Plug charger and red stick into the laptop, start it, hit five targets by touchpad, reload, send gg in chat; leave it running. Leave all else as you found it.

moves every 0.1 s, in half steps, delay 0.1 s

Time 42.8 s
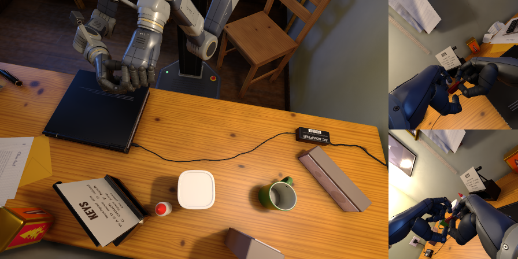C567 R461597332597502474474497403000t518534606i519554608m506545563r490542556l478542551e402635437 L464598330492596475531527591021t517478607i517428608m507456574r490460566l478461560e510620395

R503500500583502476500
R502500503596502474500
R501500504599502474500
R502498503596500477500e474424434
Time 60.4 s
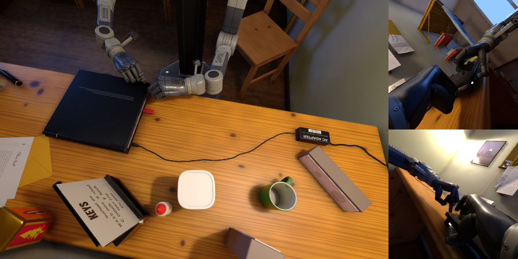C567 R453645364544571445544429444027t516518607i516576608m506544574r490540566l478540559e398631480 L462643353426567490566574509000t521456580i517452625m506456574r490460566l477461560e541648428

R497500487e484494482 L494510502
R498496491e486494485 L500514503
R498494494e491496492 L501518502
R500486497e489492493 L498520501i500499500
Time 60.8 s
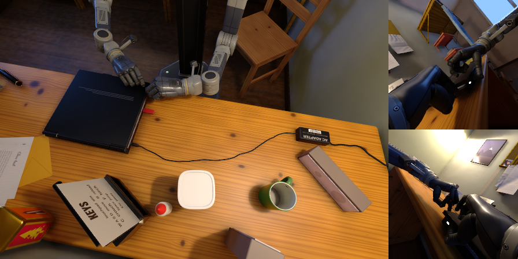C567 R452645361544571445544430444027t516518607i516576608m506544574r490540566l478540559e395630476 L460644354426566489566575509000t521456580i517452624m506456574r490460566l478461560e541648428

R502474499e479484493 L498522501
R499460498t499500499e469476489
R499448498e458464485 Li501505499
R500454500t499502498e463466485 Li501506498
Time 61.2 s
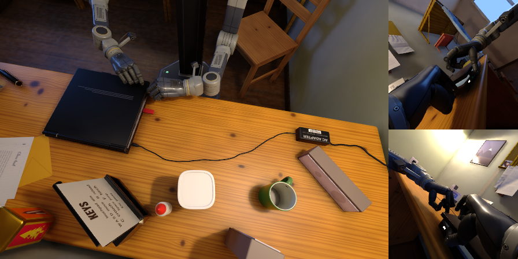C567 R452640361544571445544429445029t517516608i516576608m506544574r490540566l478540559e391627474 L461645354425565489565576509000t521456580i517447626m506456574r490460566l478461560e541648428

R500476500e479480493 Li501507498
Rt499503498e493492498 Li501508497
Rt499503497 Li501510497
Rt499503497 Li501509497
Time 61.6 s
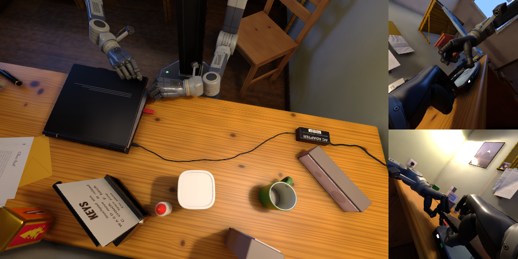C567 R452634361544571445544429445029t516516608i516576608m506544574r490540566l478540559e387623473 L461645354425565489565576509000t521456580i517447626m506456574r490460566l478461560e541648428

Rt499503497e504506502 Li502510497
Re521522507 Li501508497
Re537536509 Li502510497
Re546540507
